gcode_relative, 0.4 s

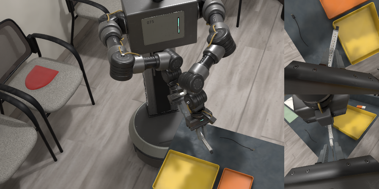R 559 5 143, 71 18 -68, 26 -97 0, 22. L 672 33 120, 28 7 -96, 26 -97 0, 16. Camera 1557 -285 1483, -66 6 -75, 20 97 -10

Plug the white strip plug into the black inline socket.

T1 G91 G1 X10.0 Y2.7 Z-10.0
T2 G91 G1 X0.0 Y0.0 Z0.0 A0.0 B0.0 C0.0 S0.1
